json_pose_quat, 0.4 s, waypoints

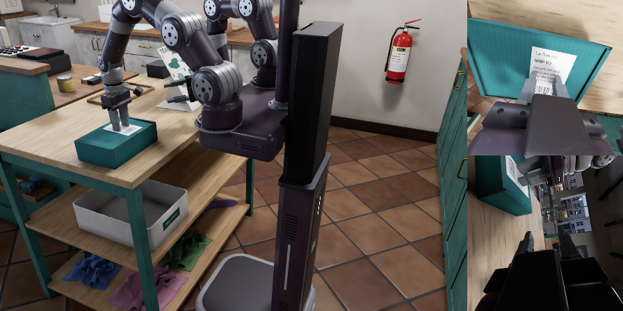R 431 -102 150, 77 62 -12, 13 3 99, 50. L 493 108 88, 0 0 -100, 2 -100 0, 35. Base. Camera -360 971 602, 38 -79 -49, -90 -43 0
{"right": {"position": [0.431, -0.102, 0.150], "rotation": [0.270, 0.343, 0.665, 0.606], "gripper": 0.050}, "left": {"position": [0.493, 0.108, 0.088], "rotation": [0.001, 1.000, 0.008, -0.002], "gripper": 0.035}, "base": [0.000, 0.000, 0.000]}

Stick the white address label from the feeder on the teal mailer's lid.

{"right": {"position": [0.429, -0.102, 0.151]}, "left": {"position": [0.455, 0.108, 0.090], "rotation": [0.002, 1.000, 0.008, -0.004]}}
